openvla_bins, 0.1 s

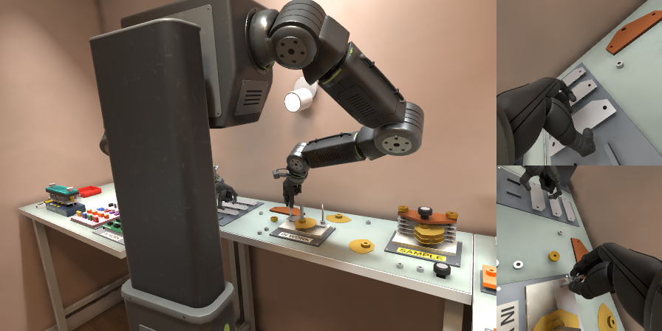R 143 130 1015, 7 98 20, -15 -19 97, 7, tips 12 29 104, 20 47 105, 5 49 105, -9 36 47, -18 35 42. L -76 164 1177, 14 98 16, -59 21 -78, 33, tips 13 -7 94, 13 -69 91, 5 -36 62, -9 -34 56, -18 -32 50. Base. Camera 425, -8 -98 -20

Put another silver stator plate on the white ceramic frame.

129 135 129 128 128 128 0 128 128 128 128 128 128 128 128 128 128 128 128 128 128 128 128 132 129 128 128 128 98 128 128 128 128 128 128 128 128 128 128 128 128 128 128 128 128 128 128
